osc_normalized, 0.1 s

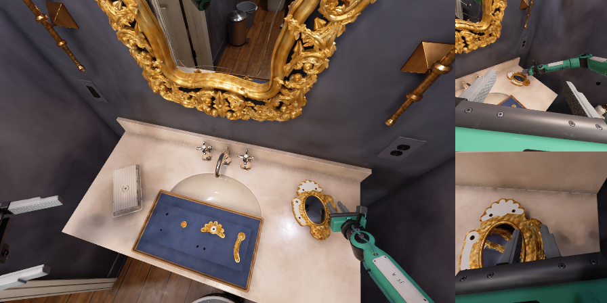R 575 -651 67, 80 -7 -60, -8 -100 1, 31. L 480 63 594, 17 -96 -22, -97 -20 13, 110. Camera 381 -262 947, 50 1 -86, -12 -99 -8

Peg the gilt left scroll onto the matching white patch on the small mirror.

[-0.037, 0.134, 0.034, 0.003, -0.001, -0.013, 0.34, 0.000, 0.000, 0.000, 0.000, 0.000, 0.000, -1.00]
